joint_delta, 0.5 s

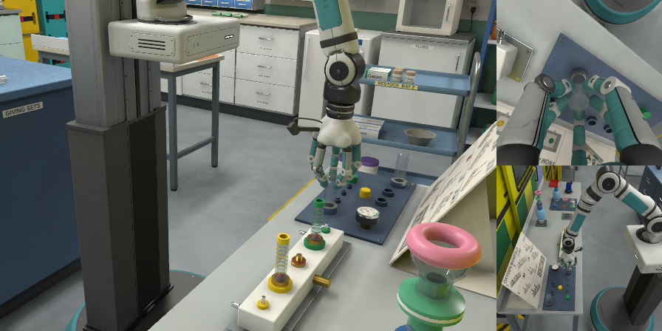R joints 7 48 112 0 20 -69, 521 -57 82, 0 0 -100, 46 89 0, 30, tips 0 -23 147, 20 -7 148, 14 19 147, -13 18 147, -21 -7 147. Torso joints 814. Base. Camera 720 -1065 515, -35 86 -38, 92 39 4

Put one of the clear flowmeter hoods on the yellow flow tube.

R500500500500500500480t500510496i486504493m492489495r509489494l514505493
